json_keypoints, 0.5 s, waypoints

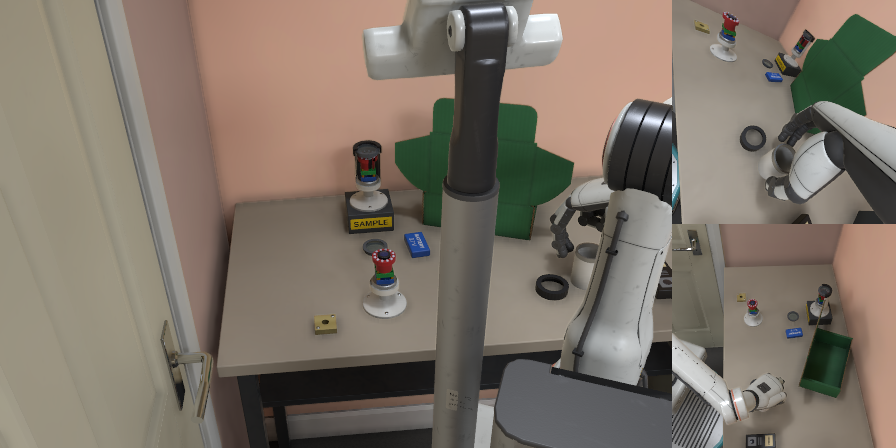R 509 27 63, 0 0 -100, 40 92 0, 71, tips 22 20 177, 33 112 178, 9 113 178, -14 57 94, -30 56 85. Base. Camera -612 58 854, 76 33 -56, 36 -93 -5
{"arm": {"points": [508.5, 27.7, 183.2, 490.4, -14.4, 63.3, 526.6, 69.3, 63.2], "thumb": [21.5, 20.0, 176.5], "index": [33.3, 112.3, 178.0], "middle": [8.6, 112.6, 177.8], "ring": [-13.8, 57.0, 94.0], "little": [-30.4, 55.5, 84.7]}, "base": [0.0, 0.0, 0.000]}

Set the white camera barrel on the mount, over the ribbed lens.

{"arm": {"points": [508.5, 27.7, 183.4, 493.9, -6.4, 63.5, 523.2, 61.3, 63.4], "thumb": [21.6, 28.5, 176.6], "index": [33.3, 102.7, 178.0], "middle": [8.6, 102.9, 177.8], "ring": [-14.7, 57.1, 93.7], "little": [-30.1, 55.4, 85.1]}}
